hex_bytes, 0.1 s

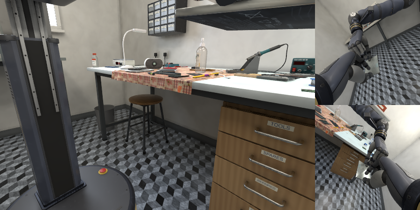R 41 -43 94, 23 94 24, 74 -33 58, 1, tips 14 35 124, 16 58 125, 6 44 74, -10 40 66, -21 39 60. L 88 -44 142, -21 95 -22, 49 30 82, 1, tips 15 -35 124, 16 -58 126, 6 -44 74, -10 -40 66, -22 -39 59. Base. Camera 856, 0 29 96, 100 0 0

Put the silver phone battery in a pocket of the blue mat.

800800800800800800FFF8008008008008008008008008008008008008008008007FB804800800800800FFF800800800800800800800800800800800800800800800800800781
